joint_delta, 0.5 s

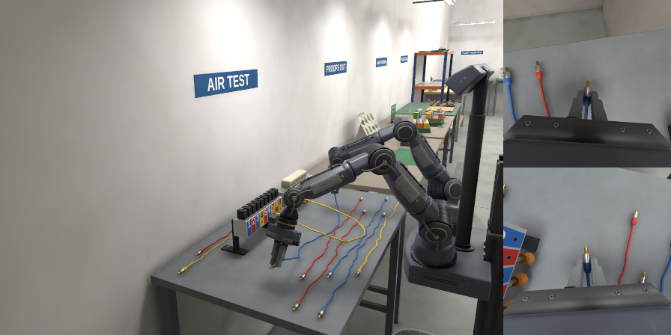R joints -44 47 -36 80 -21 65 95, 549 -141 92, 15 -40 -90, -94 -35 0, 13. L joints 11 33 -32 70 -19 50 49, 498 600 85, 10 41 -91, 97 -25 0, 13. Torso joints 479. Base. Camera -42 1629 746, 50 -82 -27, -86 -51 -4

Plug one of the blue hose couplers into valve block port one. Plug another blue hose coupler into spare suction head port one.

R480465553461472509352487 L515437579495510514289487 B500500500
